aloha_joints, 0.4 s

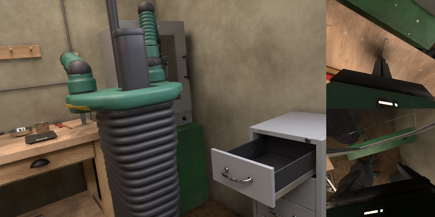R joints 31 5 -5 119 1 57 -36, 340 -394 414, 0 0 -100, 0 -100 0, 110. L joints 1 68 15 66 -18 48 -56, 610 131 150, 0 0 -100, -95 -31 0, 3. Torso joints 760. Base. Camera -1116 408 480, 86 -47 -17, -50 -86 -11
[0.022, 1.190, 0.255, 1.147, -0.315, 0.840, -0.969, 0.03, 0.536, 0.082, -0.084, 2.071, 0.009, 0.989, -0.625, 1.00, 0.760, 0.000, 0.000, 0.000]

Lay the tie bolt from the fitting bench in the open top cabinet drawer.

[0.056, 0.952, 0.222, 1.386, -0.258, 0.817, -0.802, 0.00, 0.536, 0.081, -0.084, 2.072, 0.009, 0.989, -0.624, 1.00, 0.760, 0.000, 0.000, 0.000]
